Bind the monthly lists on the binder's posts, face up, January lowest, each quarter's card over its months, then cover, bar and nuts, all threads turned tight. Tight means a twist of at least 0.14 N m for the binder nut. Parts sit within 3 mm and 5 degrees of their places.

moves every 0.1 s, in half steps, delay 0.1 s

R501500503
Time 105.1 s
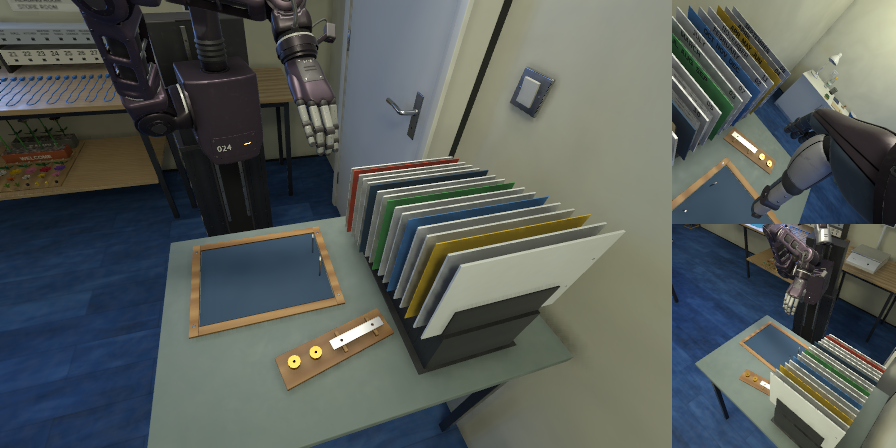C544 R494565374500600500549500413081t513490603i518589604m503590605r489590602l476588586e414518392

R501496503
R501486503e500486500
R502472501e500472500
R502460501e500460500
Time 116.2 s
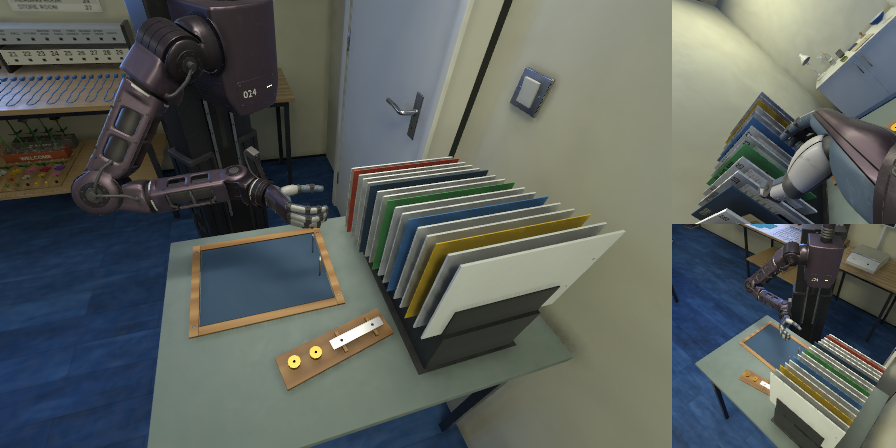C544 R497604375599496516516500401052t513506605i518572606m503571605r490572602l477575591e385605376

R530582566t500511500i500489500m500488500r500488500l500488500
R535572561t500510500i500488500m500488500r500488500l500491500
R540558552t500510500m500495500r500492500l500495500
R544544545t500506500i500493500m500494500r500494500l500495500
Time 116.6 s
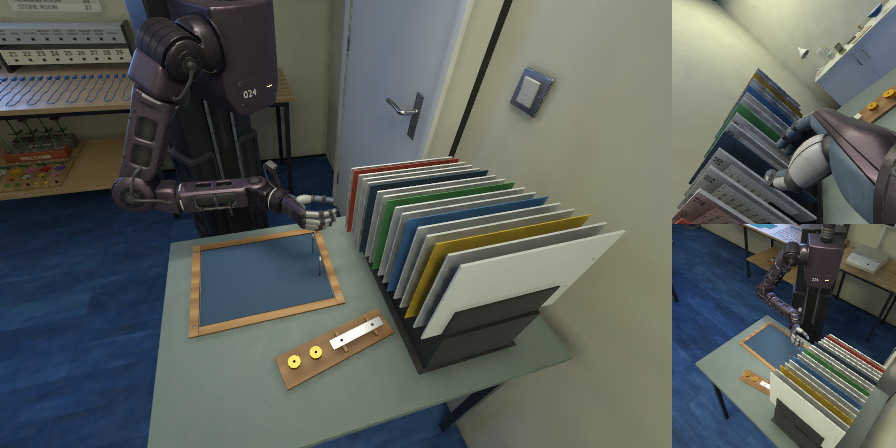C544 R503620388599496516516500401025t513520605i518557606m503557606r490557602l477557592e391616391

R533528530t500504500l500498500
R517512512t500502499i500497499m500498499
R504502502t501511497i500494498m500497499
Rt500502500i500499500m500499500
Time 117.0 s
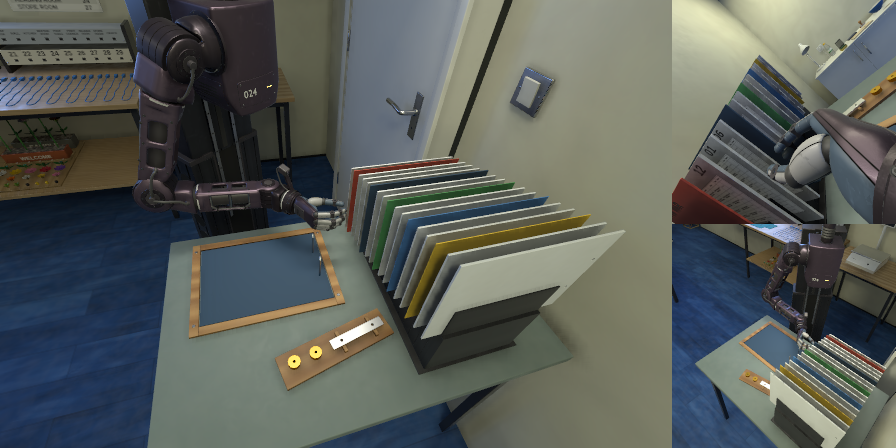C544 R509625393599496516516500401014t513525604i518552605m503553605r490553602l477554592e398620397

Ri500501501
Ri500503501
hold
R503502499t500499500
hold
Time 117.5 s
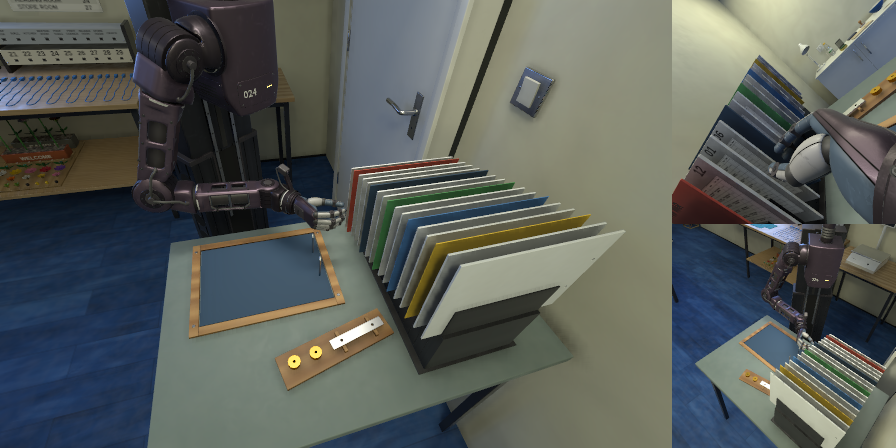C544 R508625393599496516516500401012t513527605i518552605m503552605r490553602l477554592e398620397

hold
hold
R525500509
R546500515
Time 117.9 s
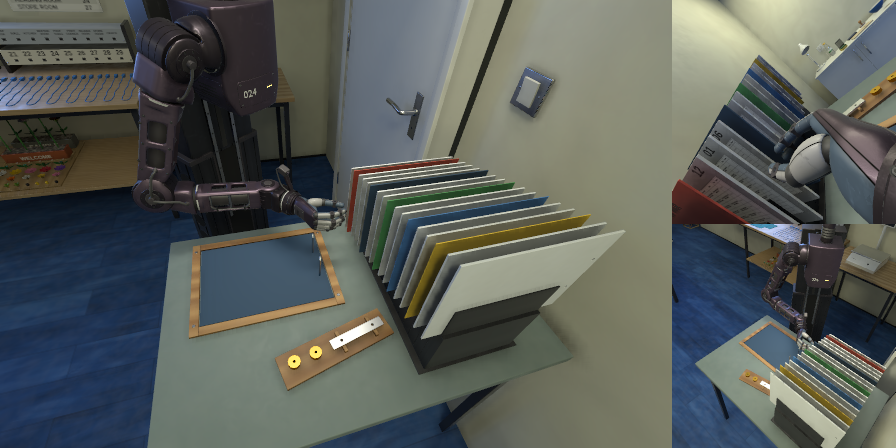C544 R509625393599496516516500401013t513527604i518552606m503552605r490553602l477554592e398620397

R557500520
R553500519
R534500513
R515500506
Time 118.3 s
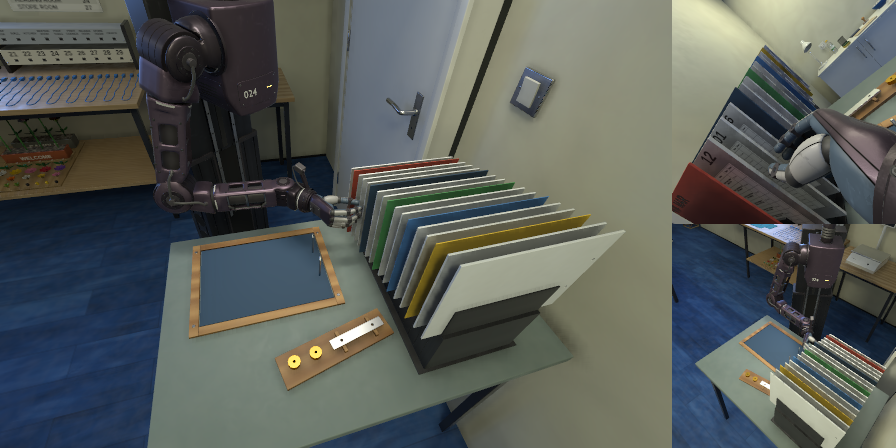C544 R519625396599496516516500401013t513527604i518552606m503552605r490553602l477554592e407624401

hold
hold
hold
R502500501t500505500i500494500m500495500r500494500l500495500
hold
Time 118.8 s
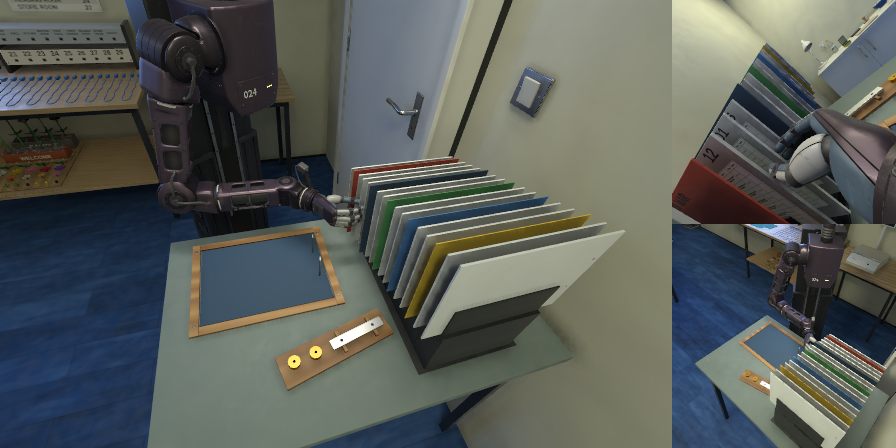C544 R520625397599496516516500401013t513527604i518552606m503552605r490553602l477554592e409624401

R504500502t500505500i500494500m500495500r500494500l500495500
Rt500505500i500494500m500495500r500494500l500494500
Rt500505500i500495500m500495500r500495500l500495500
Rt500504498i500497498m500499499l500494500
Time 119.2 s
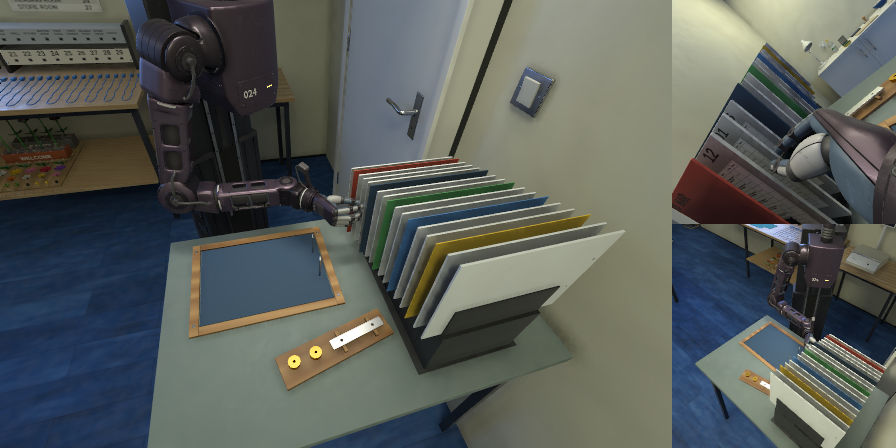C544 R520625397599496516516500401002t513531605i518546606m503546606r489546603l477547592e409624401

R500500500t501513495i499494497m500498498r500496498
R492500499t502520491i499491495m500497497r501495498
R455500487t503521491i499490496m500496498
R418500478i499489496m501495498r501495498l500499500
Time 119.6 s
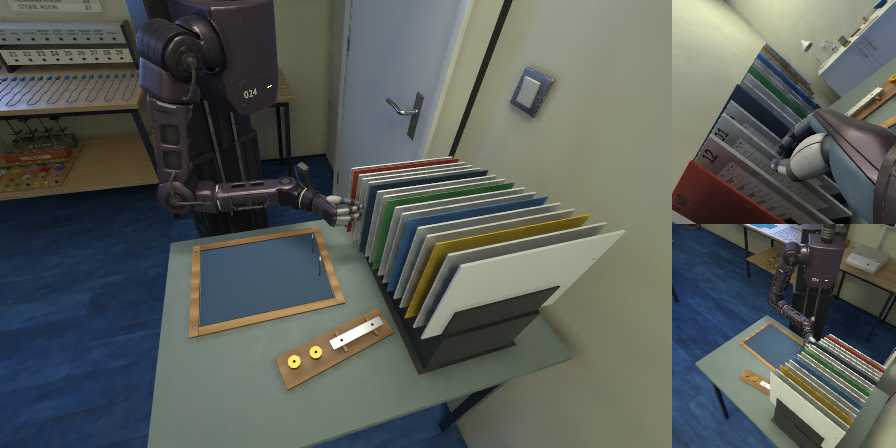C544 R519625396599496516516500401000t512533604i517544605m503545605r489545603l477542592e409624401

R397500471
R401500472i499489495
R437500484
hold
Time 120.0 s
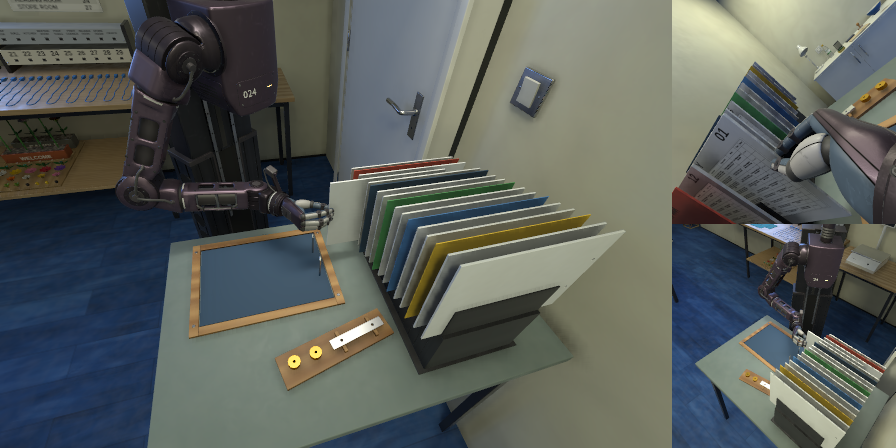C544 R499625390599497516517500401000t513533604i516544605m504545605r489545603l476542592e391617395

R502500501
hold
hold
R500500500t501510496i500495498m500498499r501497499
Rt499500500i500499500m500499500r500499500
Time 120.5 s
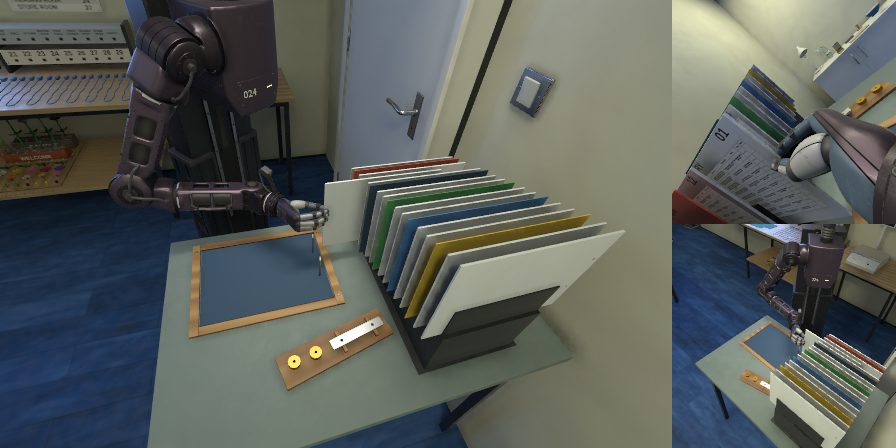C544 R498625390599496516516500401000t512533604i516544605m504545605r489545603l476541592e389616394

R498500499t500498500i500502500m500502500r500502500l500502500
R502500501501498498500t500496500i500504500m500504500r500505500l499504500
R520502504495490491500t501495500i500507500m500507500r500507500l500510500
R543502512490482483500i501506500r500507499l500510500
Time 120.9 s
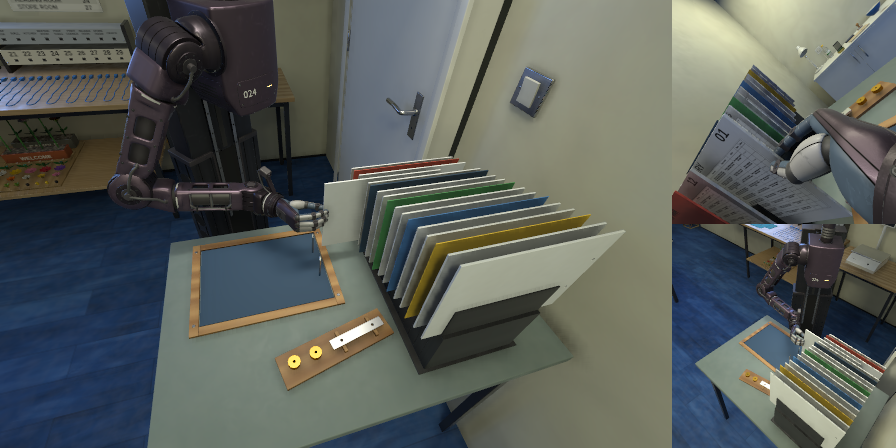C544 R498625390598495518518500402005t512529604i516547605m504548605r489548603l476544592e388615394

R555504513490478478500t500498500l501507500
R559504515488476477500m499501500r500502499l501505500
R557504514488476477500
R554502512490476478500
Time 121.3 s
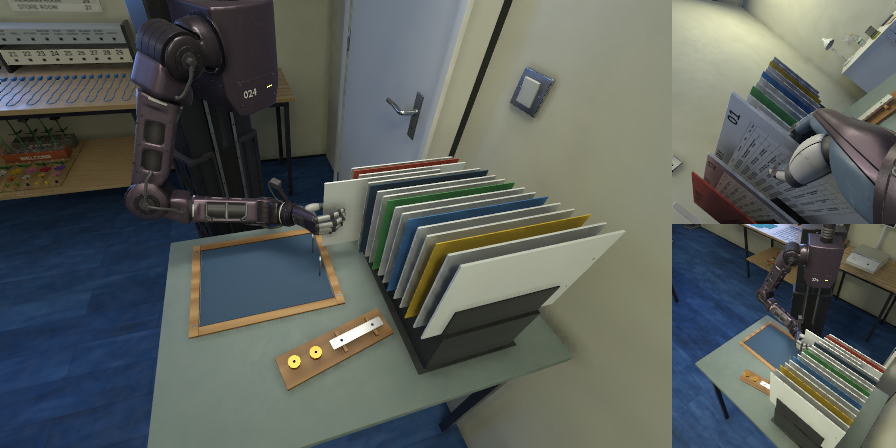C544 R509625393593482533531488406013t512526604i517552605m504552605r489553602l477554592e399618388

R534500508493484486500
hold
R501500503
hold
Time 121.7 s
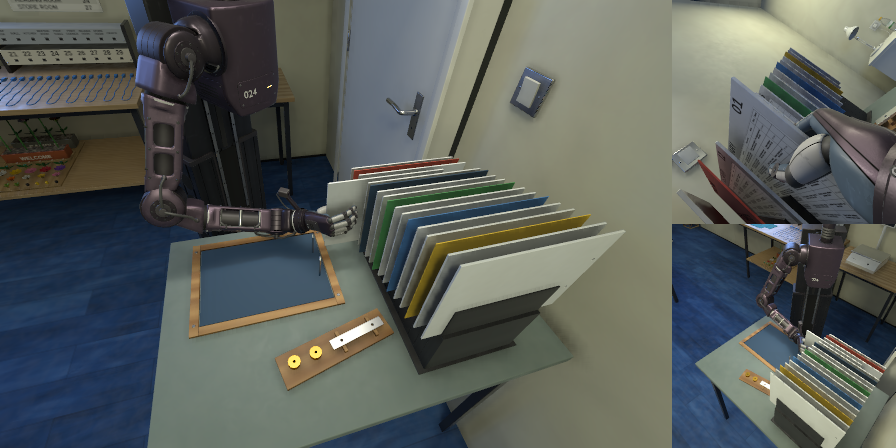C544 R514625395587476542539481410013t512526604i517552605m503552605r489553602l477555592e409618383

hold
R504500502t500505500i500495500m500495500r501495500l500495500
hold
R506500502t500505500i500495500m500495500r500495500l500494500
Rt500505500i500494500m500494500r500495500l500494500
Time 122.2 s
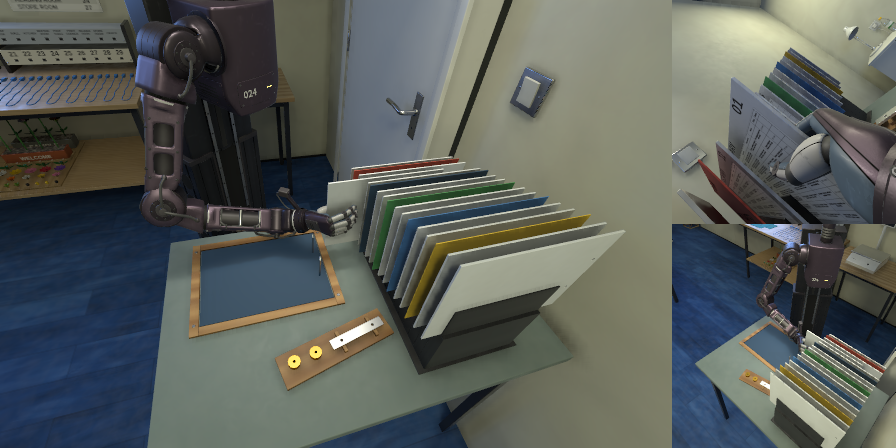C544 R515625395588476542539481410007t512530605i517549606m503549606r490550602l477551592e409618383

R506500502t500499500i500496500m500495500r500495500l500494500
Rt500503499i500497499m500499499r500494500l500495500
R506500502t501509496i500496497
R503494503t502515494i500494497m501499498
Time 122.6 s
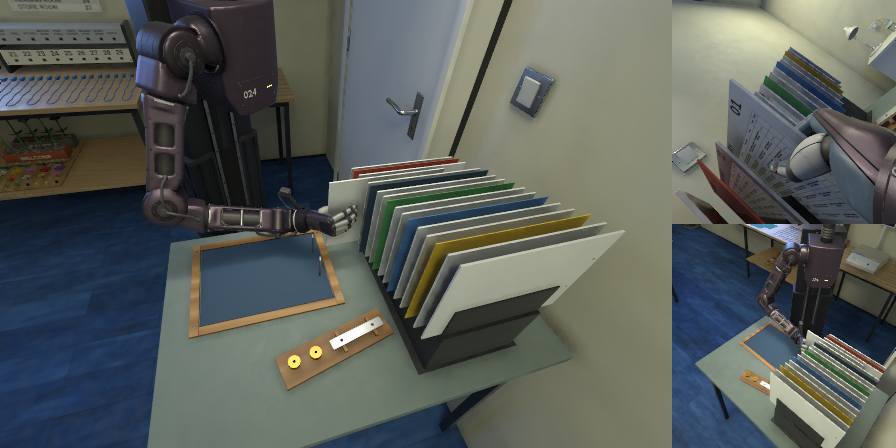C544 R515625395588476542538481410002t512531605i517546606m503545606r490544602l477544592e409619383

R492468499i500493497r500498499
R478438495t501512496i500492497m500497499r501497499
R465428491e452478479
R451436487
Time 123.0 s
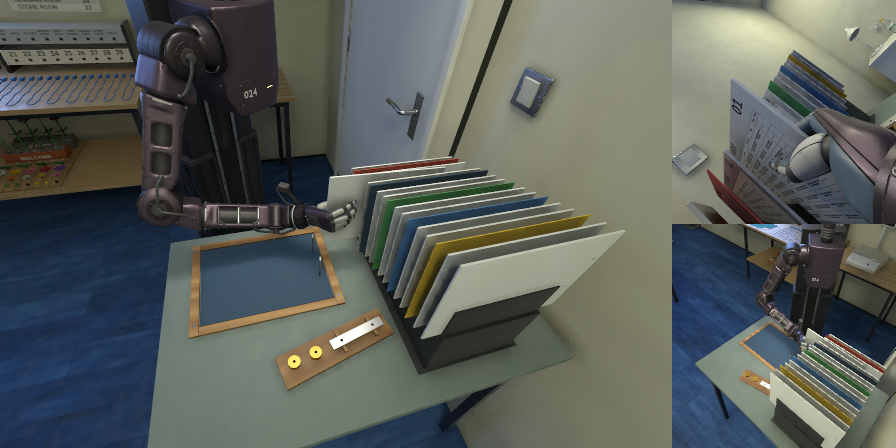C544 R514619394588477542538481410000t513533604i518547605m504545605r489542602l477543592e406617383

R434456482i499492497
R414472476
R398488473
R391496470
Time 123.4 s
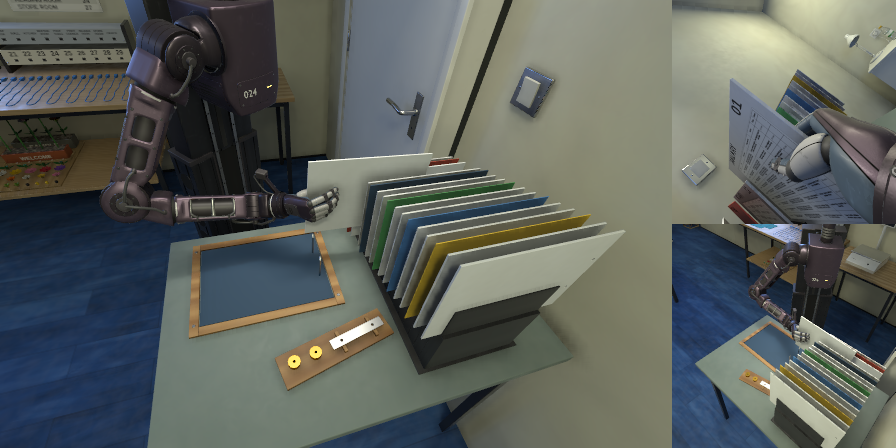C544 R500610390588478542539481410000t513533604i518546605m503545605r490542603l477543592e392609377

R389498469
R392500468
R394500469503500497500
R398502469505500498500
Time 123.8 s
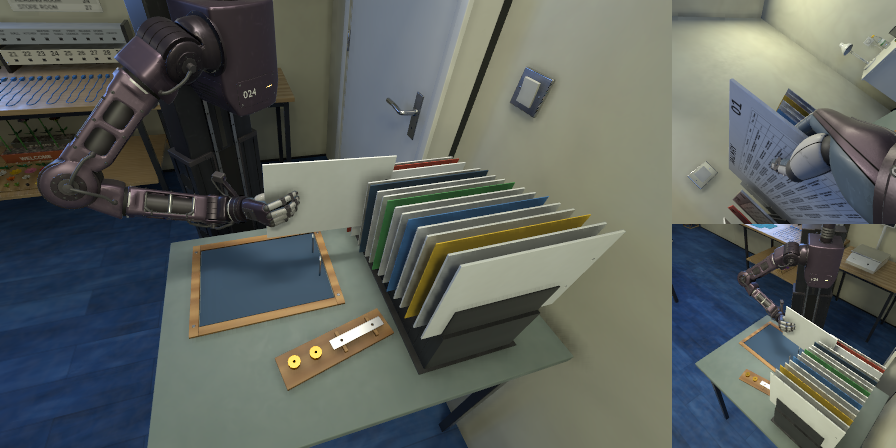C544 R477609384588478542539481410000t513533604i518546605m503545605r490542603l477543592e378592369

R416502472513500501500
R439504476520500504500
R459508480530502506500
R473510482535502509500
